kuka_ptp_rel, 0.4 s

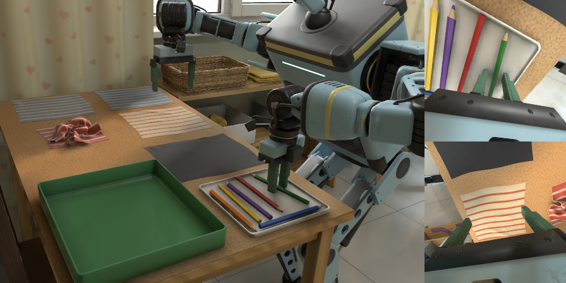R joints 139 59 -89 119 103 -97 -29, 451 -270 144, 1 0 -100, 100 0 1, 110. L joints 127 49 -98 130 87 -84 1, 404 191 16, 0 1 -100, -98 -19 0, 31. Torso joints 279. Base. Camera 1028 847 506, -50 -77 -40, -85 53 5

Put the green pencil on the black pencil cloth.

L: PTP_REL {A1 0.09, A2 0.02, A3 0.10, A4 0.04, A5 0.12, A6 -0.09, A7 0.01}
L: GRIP(23.8)
